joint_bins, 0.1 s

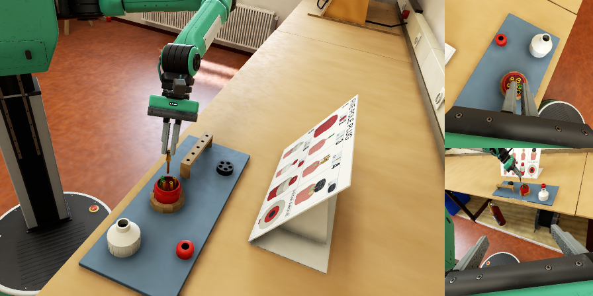R joints 17 71 17 140 -60 70 -12, 371 -232 366, 27 80 -54, 94 -34 -4, 110. L joints 111 67 -119 116 -95 47 17, 592 303 170, 43 -29 -85, -56 -83 0, 9. Torso joints 773. Camera 1153 49 652, -65 47 -60, 50 86 13

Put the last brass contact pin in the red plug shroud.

128 128 128 128 128 128 128 255 125 127 128 127 126 125 129 0 128
